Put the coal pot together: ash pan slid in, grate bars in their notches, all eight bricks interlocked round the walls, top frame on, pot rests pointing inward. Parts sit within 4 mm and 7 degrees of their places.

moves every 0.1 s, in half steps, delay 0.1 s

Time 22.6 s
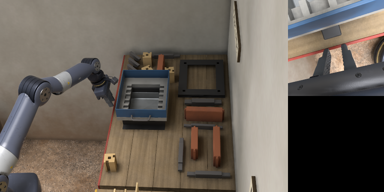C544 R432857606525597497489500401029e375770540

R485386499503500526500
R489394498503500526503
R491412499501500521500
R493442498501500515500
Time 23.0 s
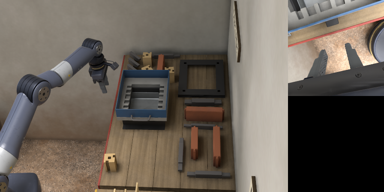C544 R428833606507600500489501401040e377766536

R495470498501500508500
hold
hold
hold
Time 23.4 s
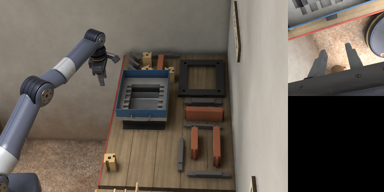C544 R427825606500600501489501401040e379768536

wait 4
R497500499
hold
hold
R499496496
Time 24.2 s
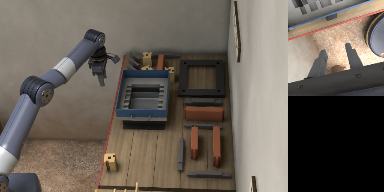C544 R427825606500600500489500401040e379768536

R498484494
R500474487500500500505
R499470462
R495470434500500500508
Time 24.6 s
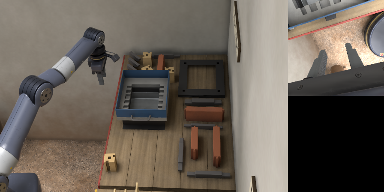C544 R427822605500600500489500401045e378767536

R493472407
R494480396
R494482396
R494486408498500501500
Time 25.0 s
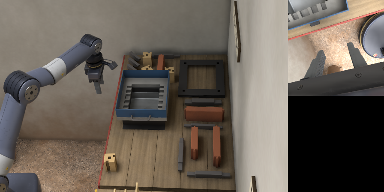C544 R426817585500600501489501401050e373748521

R496490431
R496492459
R497496480
R499498492
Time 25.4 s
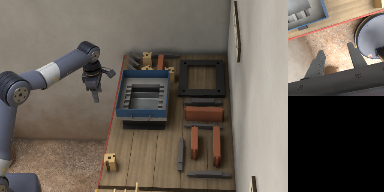C544 R425815572500600500489500401050e369740511

hold
hold
hold
B502504500
B504511499
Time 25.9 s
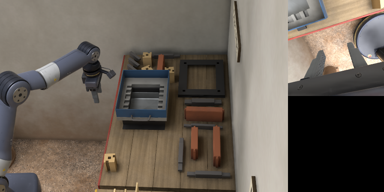C544 R425815572500600500489500401050e369739510

B508520498
B511528497
B514535497
B516541496
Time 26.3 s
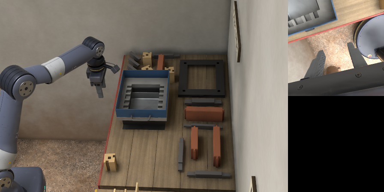C544 R430815581500600500489500401050e373740518

B519547495
B521554495
B523558495
B524560494
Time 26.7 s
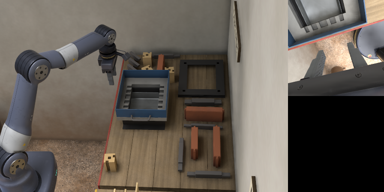C544 R441815601500600500487500401050e382740537

B525563494
B525564494
B525565494
B525564494
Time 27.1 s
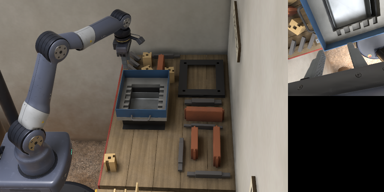C544 R455815626500600500485500401050e395740563

B525562494
B524559494
B522556494
B520552495
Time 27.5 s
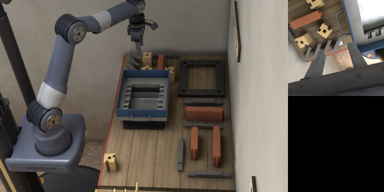C544 R470815650500600500484500401050e409739588

B518546496
B516539496
B513533496
B510526497
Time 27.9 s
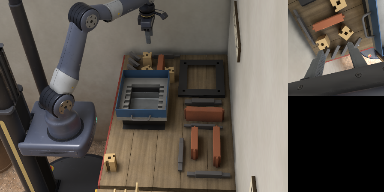C544 R481815666500600500482500402050e419739607

B507518499
B504510500
hold
hold
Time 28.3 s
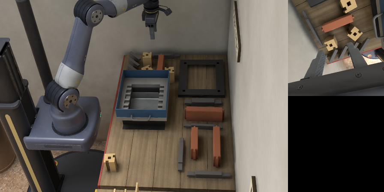C544 R484815673500600500482500402050e423739615

hold
hold
R508504486
R519512470
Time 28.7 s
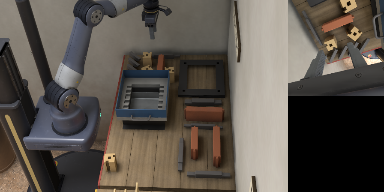C544 R484815672500600500482500402050e423739615

R535524444500498500500
R551534424500496500497
R560542410
R562544407500498500496
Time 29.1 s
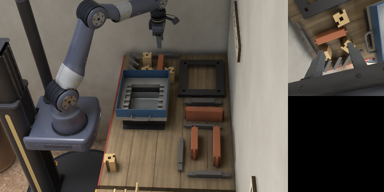C544 R493821659499600500484500401047e427739611

R565544404499496498500
R564546406499496498500
R562554407499496498500
R559558410
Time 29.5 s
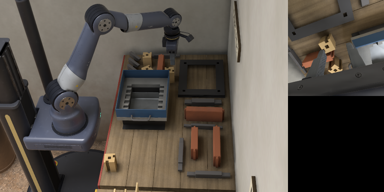C544 R507832639500600500486500401045e435742605

R559562412500498500500
R559562412500496500500
R555558418
R550552426499498498500
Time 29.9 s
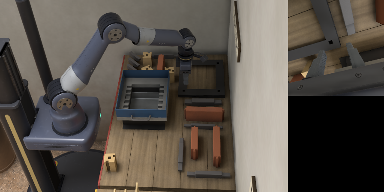C544 R520846620499600500489500401045e446748599

R537540444499498498500
R521524465
R509510484
hold
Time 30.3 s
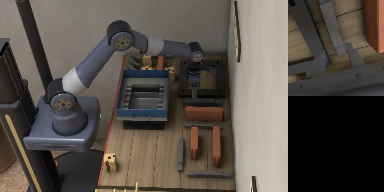C544 R527854609500600500490500401045e453755594

hold
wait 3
R497496499
hold
hold
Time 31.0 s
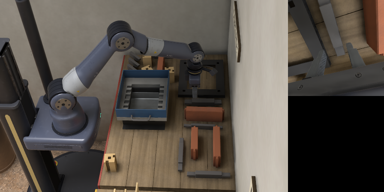C544 R527854609500600500490500401045e454755594

R497498499
hold
R499500498
R506506498
R514514497
R526530495
R536542493
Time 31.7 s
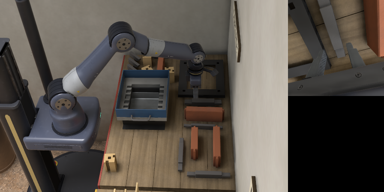C544 R529855609500600500490500401045e455757594

R534546494
R524540495
R512532498
R504522499
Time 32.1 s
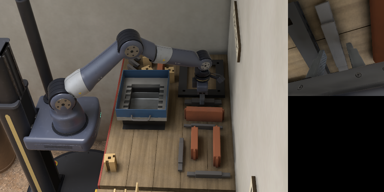C544 R536865608500600500490500401045e462766594

R499512498
R497502499
hold
R497496499500500500460
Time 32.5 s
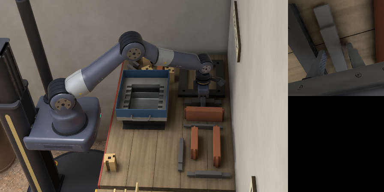C544 R536868608500600500490500401045e463768594

R497498499500500500460
R497498499500500500460
R497498499500500500464
hold
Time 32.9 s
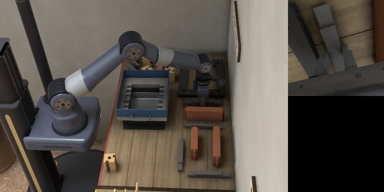C544 R536868608500600500490500401026e463768594

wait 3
R497482499
R493464498
R484432497
R471404498
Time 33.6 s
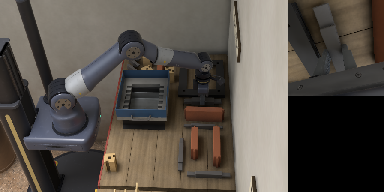C544 R536865608500600500490500401026e462766594

R460386496
R453382494
R450386493
R447394494
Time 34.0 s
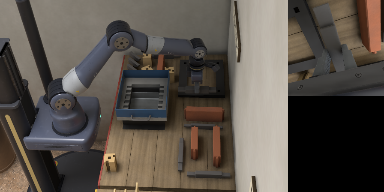C544 R528844607500600500490500401026e451752592

R431426493
R412458492
R393482488
R383490488
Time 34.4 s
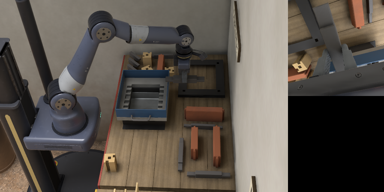C544 R513828606500600500490500401026e436739590

R374494487
R374496489
R385500489
R396506489
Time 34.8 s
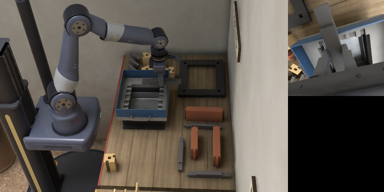C544 R487828604500600500490500401026e415728586

R424532492
R457558494
R482558496501500502500
R493538498
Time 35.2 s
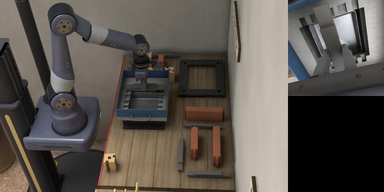C544 R471836602500600500490500401026e406725584

R497516499
hold
hold
hold
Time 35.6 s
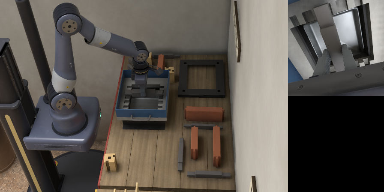C544 R470842602500600500490500401026e409726585

hold
hold
R501496497
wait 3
R498496501
R498500501
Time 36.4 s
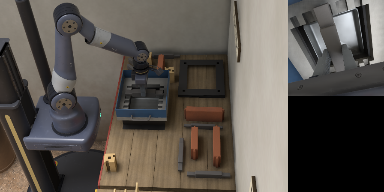C544 R470842602500600500490500401026e409726585

R497504499
R497506499
R499506498
R499506498
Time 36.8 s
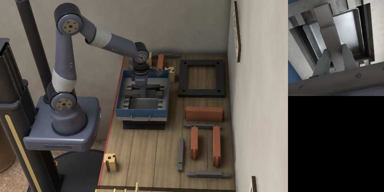C544 R470843602500600500490500401026e410726586

R499506498
R497506499
R498506501
R500506500
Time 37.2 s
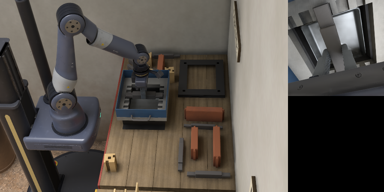C544 R470846602500600500490500401026e412727586

R499506498
R499508498501500502500
R497508499
R499506498
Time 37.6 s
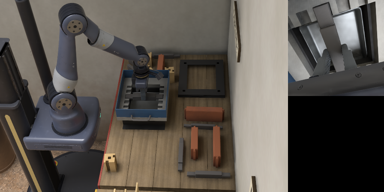C544 R470848602499600500490500401026e414728587

R499504498
R499496498
hold
hold
hold
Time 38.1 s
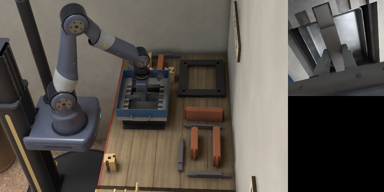C544 R470849602499600500490500401026e415728587

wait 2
R497496499500500500510
R497500499500500500507
R497500499
R499492498
R499476498
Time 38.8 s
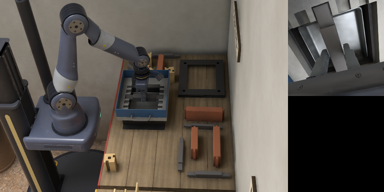C544 R470849602499600500490500401033e415728587

R500454496500498500500
R503436490500496500500
R514438467500482500500
R527452435500462500504
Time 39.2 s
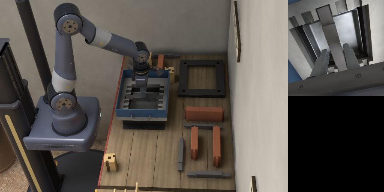C544 R470840601499600500491500400033e408726585

R540468411500450500500
R546474398500442500500
R548484393499438498500
R547492391499436498500
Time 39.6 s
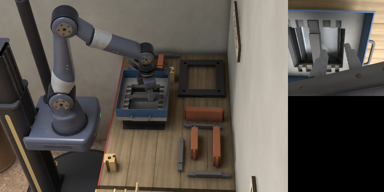C544 R478832584499600501526501403037e408726580

R549502390497436499500
R549508390497436499500
R549522395500438500500
R547540395500440500500
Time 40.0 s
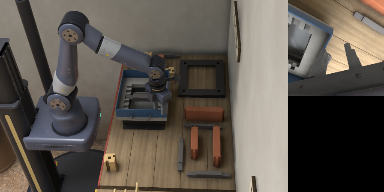C544 R488831560500600500567500426037e417729573

R544552401497444499500
R542554401497444499500
R541554408497446499500
R537556416499450498500
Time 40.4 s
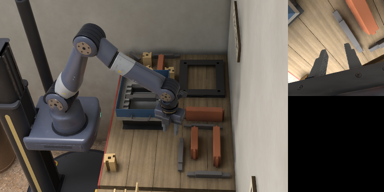C544 R498841538499600501592501462037e431737563

R528552438499462498500
R516542468499480498500
R505526490
R501510497
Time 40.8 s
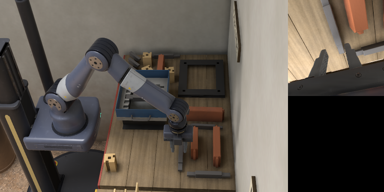C544 R504852525500600501599500489037e440745554

hold
hold
hold
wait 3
R497498503
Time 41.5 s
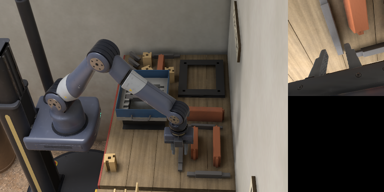C544 R504853524500600500599500489037e441746554

hold
hold
R500502500
R500508506
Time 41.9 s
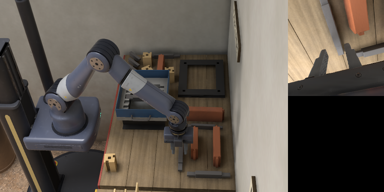C544 R504853525500600500599500489037e441746554

R501516515
R502528529500498500500
R503542537
R502546535
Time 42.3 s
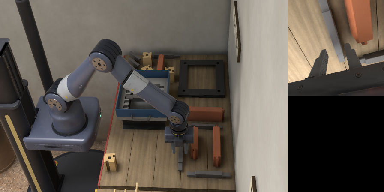C544 R505858529500600500599500490037e443747555

R501544527
R501534515
R500524504
hold
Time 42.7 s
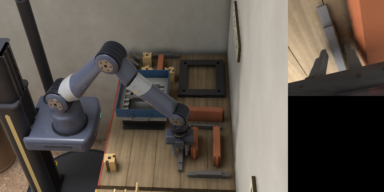C544 R506867534500600500599500490037e447750556

hold
R498498501500500500463
hold
hold
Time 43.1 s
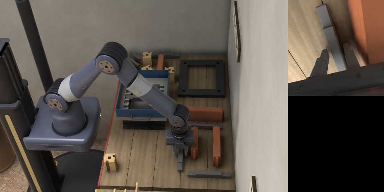C544 R506868534500600500599500490029e448751556

hold
hold
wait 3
R497482499
R498462501
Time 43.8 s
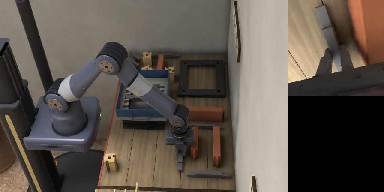C544 R505868534500600500599500490018e448751556

R496430506500496500500
R493402515500490500500
R487384528499484498500
R480384539500478500500
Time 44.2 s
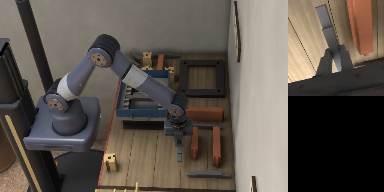C544 R505852536500600500600500495018e441745559

R477388547500472500500
R474400552500470500500
R465434568500460500500
R457470586500448500500
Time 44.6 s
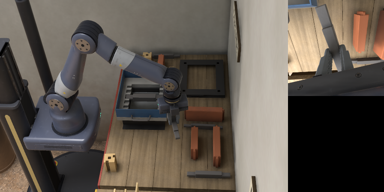C544 R500830547500600500599500516018e428734567

R451490603500440500500
R447494611500434500500
R446496614500432500500
R446498614501434502500
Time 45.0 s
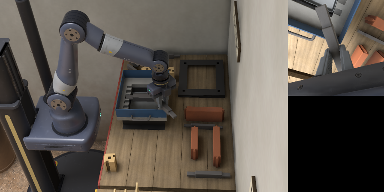C544 R489828570500600499581500559018e416728576

R444498614501432502500
R445498612502432499500
R448500609502436499500
R454508600501442502500
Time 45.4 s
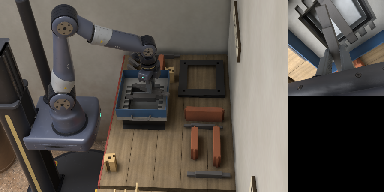C544 R478828595500600499542500591018e407725582

R464534577501454502500
R476560551502470499500
R487558528502484499500
R493542511500492500500
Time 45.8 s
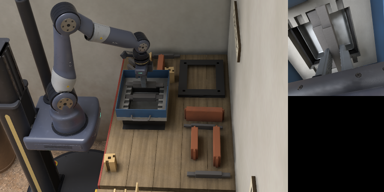C544 R471837610500600500513500599018e407726587

R499520503
R500504500
hold
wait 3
R499496496
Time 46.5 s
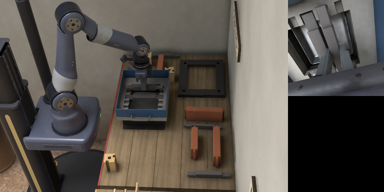C544 R470842611500600499510501599018e411727588

hold
hold
R499498498
hold
hold
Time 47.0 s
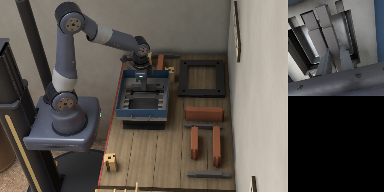C544 R470842611500600499511501599018e411727588

R499498498
R499502498
R499506498
R499508498
R500508500
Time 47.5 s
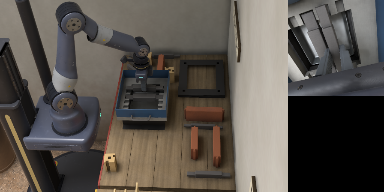C544 R471843610500600499511501599018e411727589

R500508500
R497508499
R497508499
R499508498
